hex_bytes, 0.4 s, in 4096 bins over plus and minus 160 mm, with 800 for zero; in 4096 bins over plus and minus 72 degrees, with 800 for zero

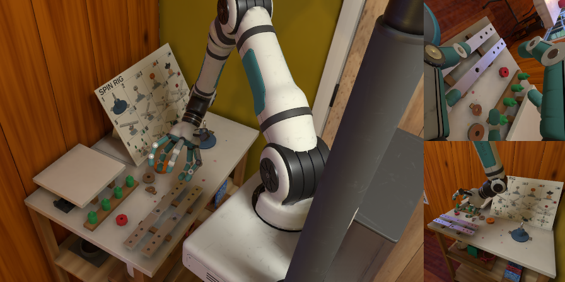R -71 804 807, -34 60 -73, -90 1 43, 102, tips 0 -59 147, 56 -19 147, 35 48 147, -35 48 147, -56 -19 147. Base. Camera 952, 4 65 76, 100 -7 0

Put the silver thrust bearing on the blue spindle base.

6DC99D7F783F6606888EF80088F80178382E8017AB79280184D79A80187D82E801800800800
